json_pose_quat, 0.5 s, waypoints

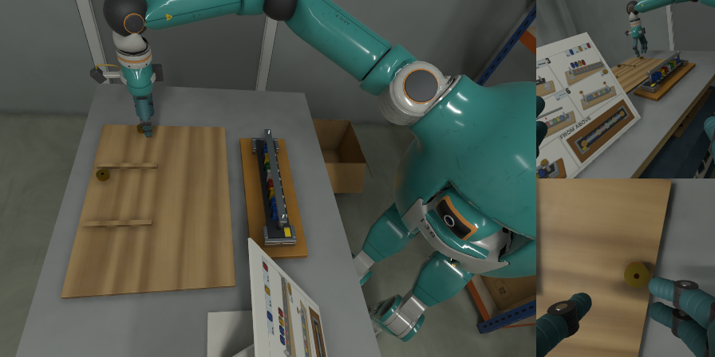R 443 -632 906, 0 0 -100, -47 -88 0, 47, tips 0 -37 145, 12 27 146, -12 27 146. L 420 159 1069, 15 -97 -20, -96 -9 -28, 126, tips 0 75 145, 12 -74 147, -12 -74 147. Base. Camera 709 -100 1439, -52 -35 -78, -69 70 15
{"right": {"position": [0.443, -0.632, 0.906], "rotation": [0.001, 0.971, -0.241, -0.002], "gripper": 0.047, "thumb": [0.000, -0.037, 0.145], "index": [0.012, 0.027, 0.146], "middle": [-0.012, 0.027, 0.146]}, "left": {"position": [0.420, 0.159, 1.069], "rotation": [0.340, 0.510, -0.584, 0.533], "gripper": 0.126, "thumb": [0.000, 0.075, 0.145], "index": [0.012, -0.074, 0.147], "middle": [-0.012, -0.074, 0.147]}, "base": [0.000, 0.000, 0.000]}

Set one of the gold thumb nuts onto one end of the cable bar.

{"right": {"position": [0.449, -0.645, 0.902], "rotation": [0.006, 0.980, -0.197, -0.001], "gripper": 0.034, "thumb": [0.000, -0.026, 0.145], "index": [0.012, 0.023, 0.146], "middle": [-0.012, 0.024, 0.146]}, "left": {"position": [0.419, 0.159, 1.069]}}
